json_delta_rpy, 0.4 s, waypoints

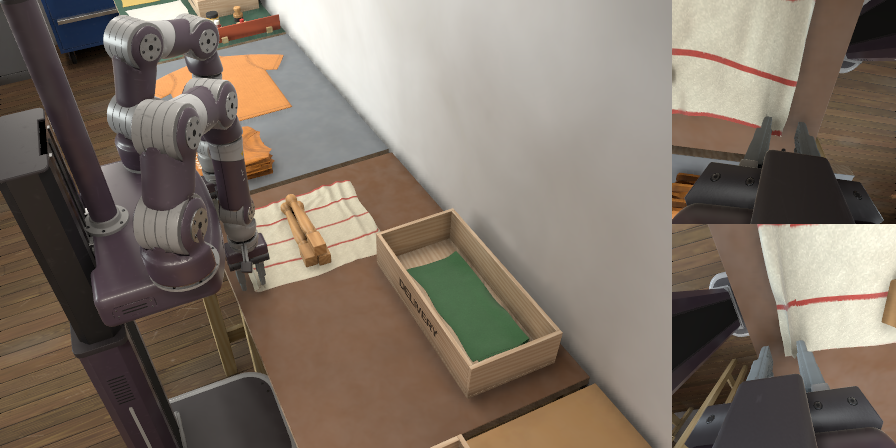R 200 0 829, 0 0 -100, 100 0 0, 36. L 203 280 827, 0 -1 -100, -100 0 0, 35. Base. Camera 67 -1070 1923, 24 71 -66, 93 -37 -6

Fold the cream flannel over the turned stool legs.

{"right": {"position": {"x": -1.3, "y": -0.7, "z": -18.2}, "rotation": {"roll": 0.3, "pitch": -0.1, "yaw": 0.0}}, "left": {"position": {"x": -0.2, "y": -0.3, "z": -15.1}, "rotation": {"roll": 0.3, "pitch": -0.2, "yaw": 0.1}}}
